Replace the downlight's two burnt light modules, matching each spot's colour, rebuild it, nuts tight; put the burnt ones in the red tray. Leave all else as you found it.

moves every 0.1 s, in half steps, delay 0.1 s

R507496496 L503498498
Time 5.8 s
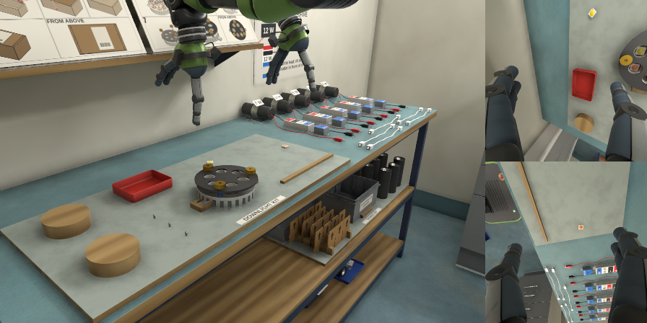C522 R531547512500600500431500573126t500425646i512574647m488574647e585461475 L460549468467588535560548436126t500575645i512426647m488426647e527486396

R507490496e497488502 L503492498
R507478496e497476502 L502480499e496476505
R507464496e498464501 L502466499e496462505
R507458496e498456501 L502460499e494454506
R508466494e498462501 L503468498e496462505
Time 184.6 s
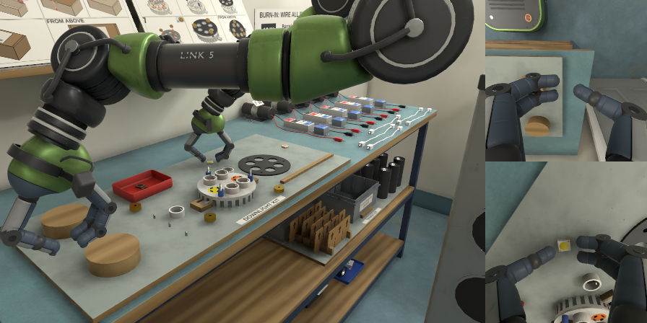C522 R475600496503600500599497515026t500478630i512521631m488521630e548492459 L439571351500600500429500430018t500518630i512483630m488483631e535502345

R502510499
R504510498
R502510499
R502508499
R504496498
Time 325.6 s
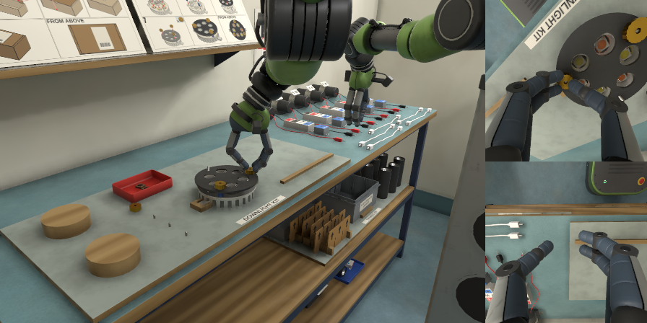C522 R579572508500600499441499419036t500473646i512526647m488526647e593502412 L501585453502600500400502492007t500511642i512488646m488487645e516502372

Lt500515503i500487501m500487501
Lt500517504i500485502m500485502
Lt500518504i500486502
Lt500507502i500494501m500495501
Lt500501500i500499500
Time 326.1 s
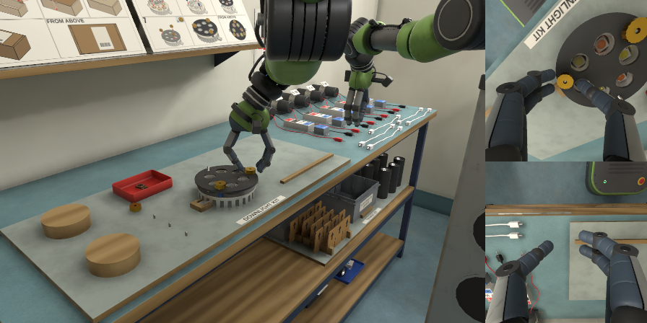C522 R579572508500600499441499419036t500473646i512526647m488526647e593502412 L501585453502600500400502491035t500527645i512475647m488475647e516502372

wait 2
L501494497t500499500
L501486497
L501478497
L501472497
L501474497
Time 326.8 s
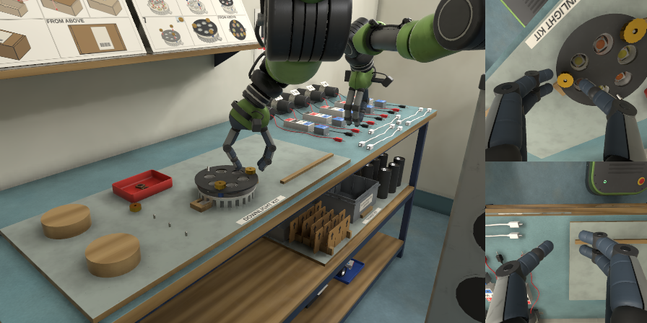C522 R579572508500600499441499419036t500473646i512526647m488526647e593502412 L501583453502600500400502491037t500527646i512474647m488474647e516502372

L501482497
hold
hold
hold
L494498497500480500500
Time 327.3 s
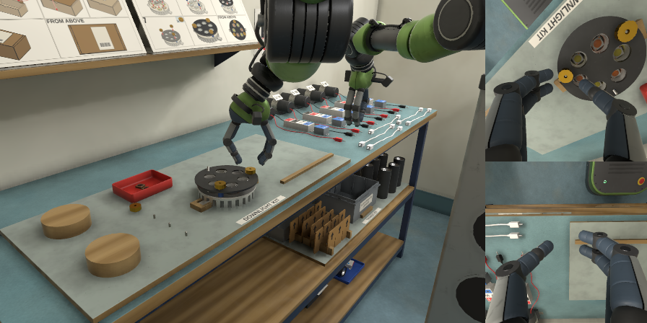C522 R579572508500600499441499419036t500473646i512526647m488526647e593502412 L501580453502600500400502491037t500527646i512474647m488474647e516502371

L487498496500456500500
L474498493500424500500
L466500491500400500500
L460500489500384500500
L459498490502378499500
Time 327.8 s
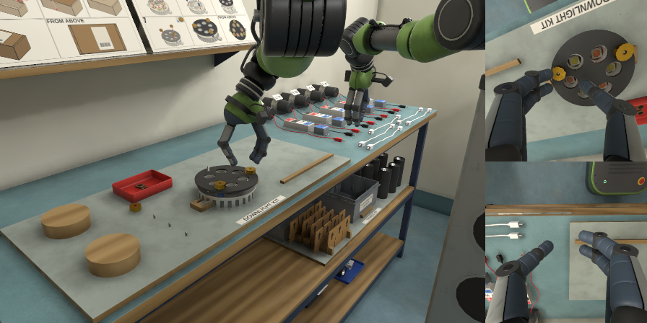C522 R579572508500600499441499419036t500473646i512526647m488526647e593502412 L496580452502600501417502444037t500527646i512474647m488474647e514500378

L458498488508376498500
L457498486515374499500
L458498484521374498500
L458498484525374496500
L458498484521374493500
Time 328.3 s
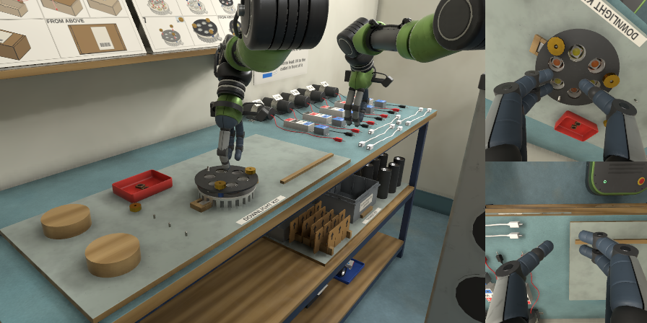C522 R579572508500600499441499419036t500473646i512526647m488526647e593502412 L489580450499599511482510402037t500527646i512474647m488474647e509499381

L457498486512374489500
L456500489499374485500
L455500492488376481500
L455498492482376482500
L457498491480374483500
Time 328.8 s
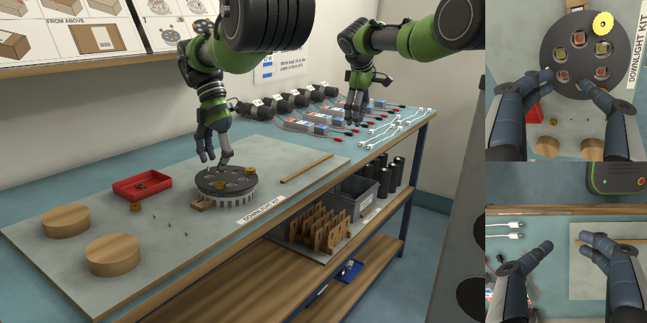C522 R579572508500600499441499419036t500473646i512526647m488526647e593502412 L480580448495599511565511425037t500527646i512474647m488474647e504500378

L458498488485374488500
L458498488492374493500
L459498486498374496500
L457498486502374499500
L459498486502374499500
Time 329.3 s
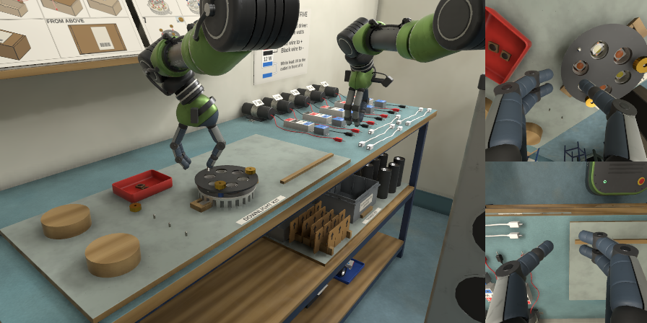C522 R579572508500600499441499419036t500473646i512526647m488526647e593502412 L471580446498600500600502503037t500527646i512474647m488474647e498499377

L458498488502374499500
L459498490500374500500
L459498490500374500500
L459498490500374500500
L460502489503376501500
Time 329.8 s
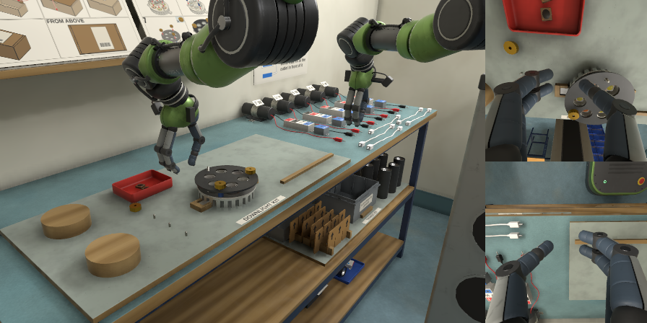C522 R579572508500600499441499419036t500473646i512526647m488526647e593502412 L462580444499600498561502579037t500527646i512474647m488474647e502502366

L463518490503388501500
L470536491503406501500
L480550492501438502500
L491554496
L496540497499488503500
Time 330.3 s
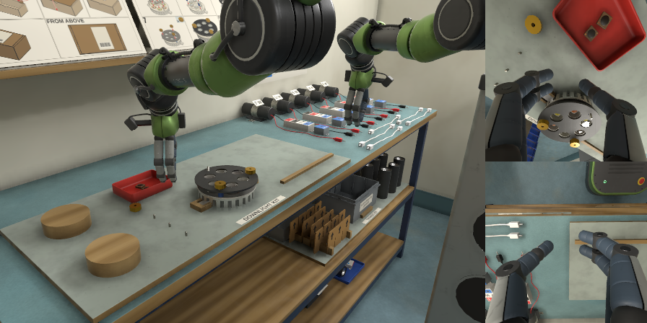C522 R579572508500600499441499419036t500473646i512526647m488526647e593502412 L456586443501600499497501600037t500527646i512474647m488474647e506504361

hold
hold
hold
hold
hold
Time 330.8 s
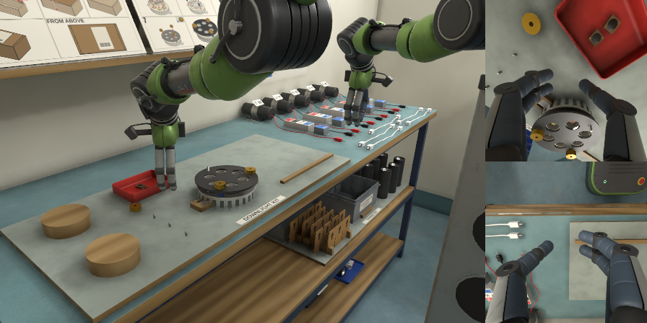C522 R579572508500600499441499419036t500473646i512526647m488526647e593502412 L455590443500600498494502600037t500527646i512474647m488474647e505503362

L490498489500508500500
L475498477500516500500
L455498461500526500500
L442498449500534500500
L435498444500538500500
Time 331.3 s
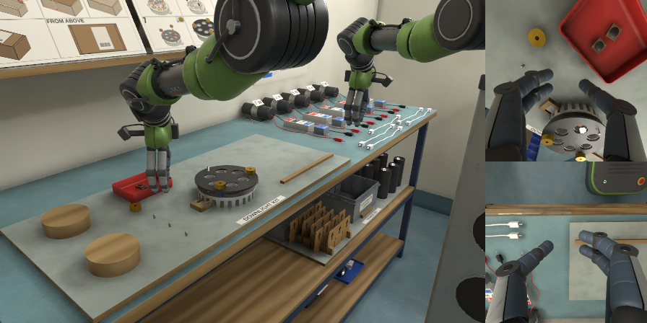C522 R579572508500600499441499419036t500473646i512526647m488526647e593502412 L451589439500600498504502600037t500527646i512474647m488474647e504503362

L435498446500538500500
L447498455500532500500
L462500466500524500500
L477498478
hold
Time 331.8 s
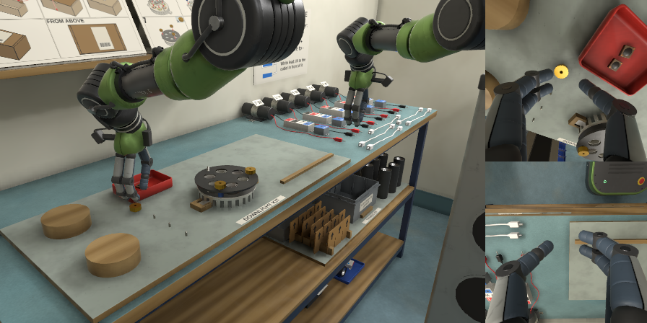C522 R579572508500600499441499419036t500473646i512526647m488526647e593502412 L440589430500600499526501596037t500527646i512474647m488474647e498502363

hold
hold
hold
L500512500
L500524500
L502534499
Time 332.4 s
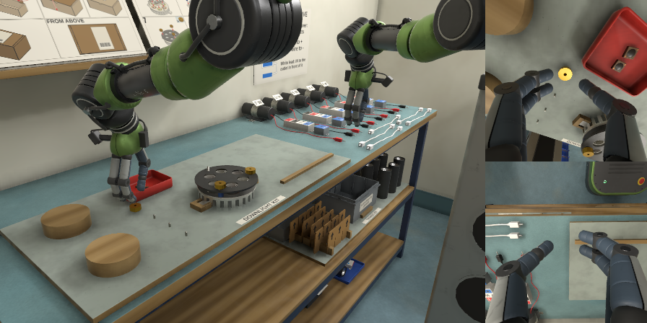C522 R579572508500600499441499419036t500473646i512526647m488526647e593502412 L439590429500600498528502596037t500527646i512474647m488474647e497502363

L501536497t500495500i500505500m500505500
L501532497t500487500i500513500m500512500
L501526497m500512500
Lt500497499i500503499m500503499
L502506499t500493497i500506498m500506498
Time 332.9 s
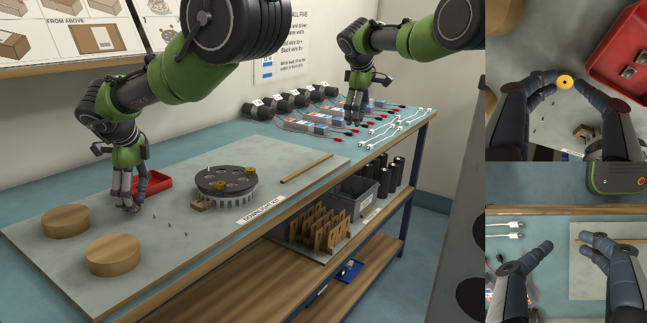C522 R579572508500600499441499419036t500473646i512526647m488526647e593502412 L439597429500600498528502596018t500517646i512483647m488482647e494501365

Lt500489495i500508497m500509496
Lt500487495i500510497m500511497
hold
hold
L502494499
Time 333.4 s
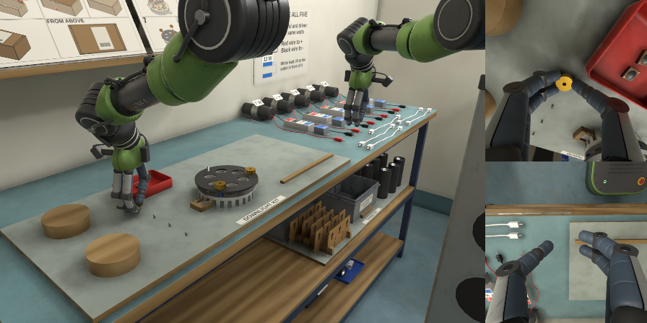C522 R579572508500600499441499419036t500473646i512526647m488526647e593502412 L439597429500600498528502596015t500516644i512484646m488483646e494501366

L502486499
L502466499
L502446499
L505420502501498502500
L514406506500496500500
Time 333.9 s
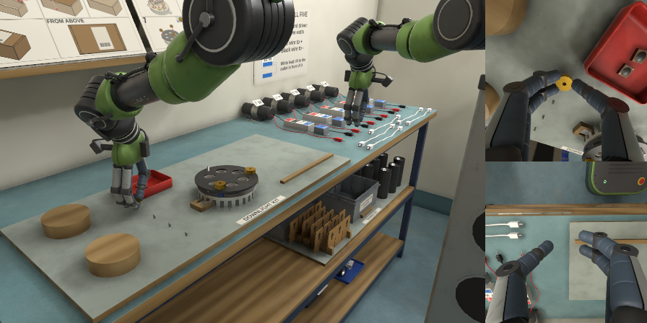C522 R579572508500600499441499419036t500473646i512526647m488526647e593502412 L439593429499600498528502596015t500516644i512484646m488483647e496502364

L539412527500486500500
L567430546500476500500
L592458567500468500500
L606478578500464500500
L613494583502462499500
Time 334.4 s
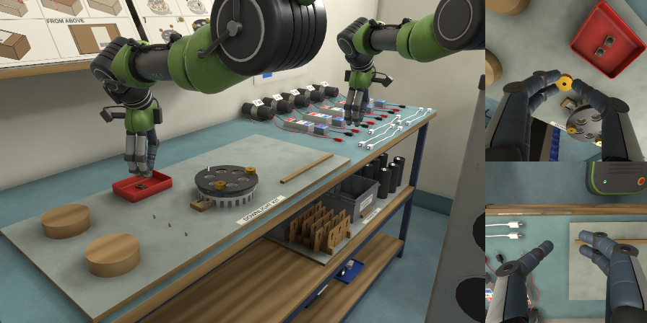C522 R579572508500600499441499419036t500473646i512526647m488526647e593502412 L447578435499600498517502599015t500516644i512484646m488483647e505504359

L614498585502460499500
L611500582502460499500
L605498576502464499500
L587498563502470499500
L566498544502478499500
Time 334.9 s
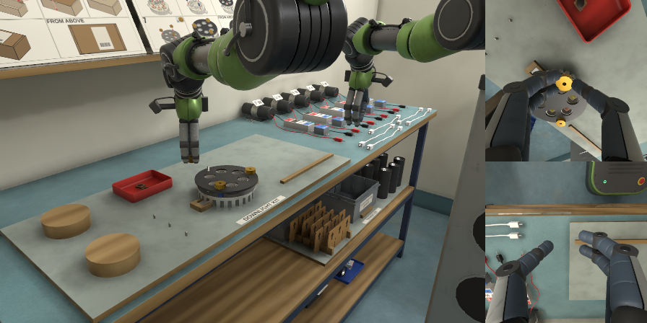C522 R579572508500600499441499419036t500473646i512526647m488526647e593502412 L469577452500600498490502599015t500516644i512484646m488483647e509504360

L539498527502486499500
hold
hold
hold
Lt500490497m500511496
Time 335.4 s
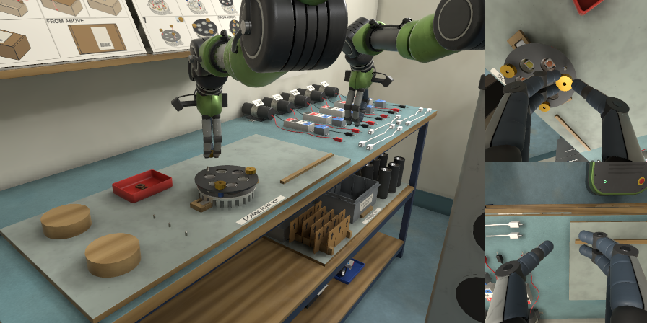C522 R579572508500600499441499419036t500473646i512526647m488526647e593502412 L478577459500600498480502598015t500516644i512484646m488483647e510504363

hold
L501500497
L498504496
L496508497
L495512496
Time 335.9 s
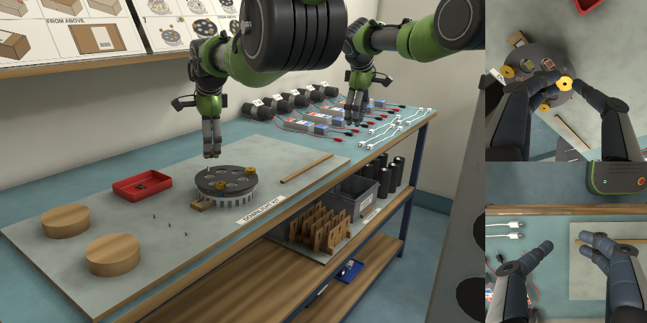C522 R579572508500600499441499419036t500473646i512526647m488526647e593502412 L477578458500600498480502598016t500517645i512485646m488484646e510504363

L494512497
L495512496
L495512498
L496510497
L496512497
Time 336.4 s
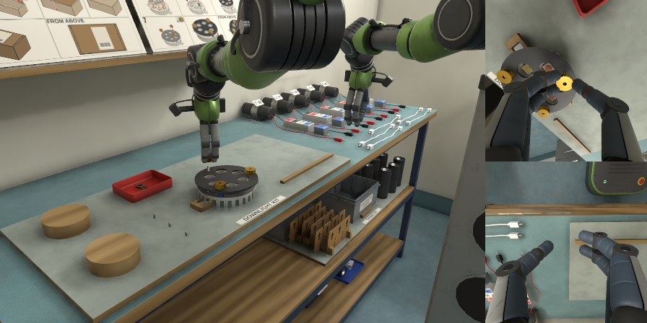C522 R579572508500600499441499419036t500473646i512526647m488526647e593502412 L476580458500600498480502598016t500517645i512485646m488484646e510504363

L495512496
L496512497
L498512496
L501512497
L501512497
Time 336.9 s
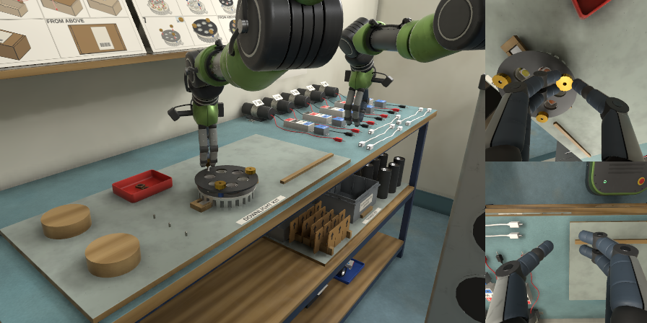C522 R579572508500600499441499419036t500473646i512526647m488526647e593502412 L476583458500600498480502598016t500517645i512485646m488484646e509503364

L502512499
L500512500
L501512497
L499512498
L501498497
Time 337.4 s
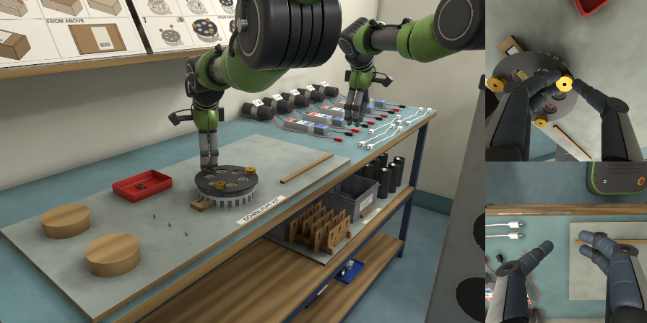C522 R579572508500600499441499419036t500473646i512526647m488526647e593502412 L476585458500600498480502598015t500516645i512485646m488484646e509503365

hold
hold
hold
hold
hold
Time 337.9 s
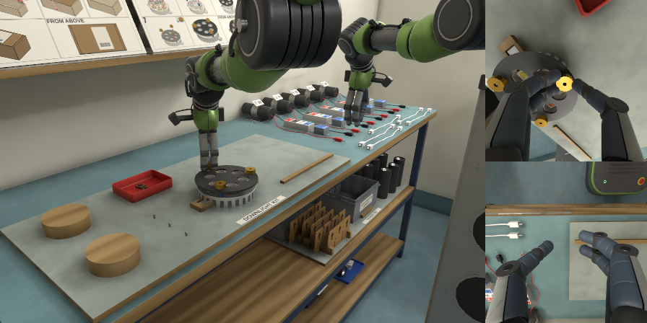C522 R579572508500600499441499419036t500473646i512526647m488526647e593502412 L476585458500600498480502598015t500517645i512485646m488484646e509503365

L499498498500534500500
L501500497500568500500
L501500497500600500500
L501500497500622500500
L501500497502640499500
